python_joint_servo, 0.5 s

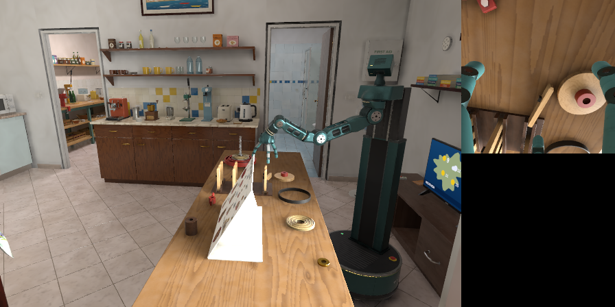R joints 31 62 58 -19 -83 -151, 605 -350 117, 4 0 -100, -45 89 -2, 148, tips 0 -85 152, 73 42 153, -73 42 152. Torso joints 581. Base. Camera 1771 906 635, -56 -78 -28, -81 58 0
arm.servo_j([0.535, 1.081, 1.016, -0.339, -1.456, -2.634])
arm.gripper.move(0.148)
arm.move_thumb(0.000, -0.085, 0.152)
arm.move_index(0.073, 0.042, 0.153)
arm.move_middle(-0.073, 0.042, 0.152)
torso.move(0.581)
base.move(0.000, 0.000, 0.000)

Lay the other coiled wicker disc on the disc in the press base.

arm.servo_j([0.536, 1.079, 1.022, -0.339, -1.459, -2.635])
arm.move_index(0.073, 0.043, 0.153)
arm.move_middle(-0.073, 0.043, 0.152)
base.move(0.020, 0.001, 0.066)
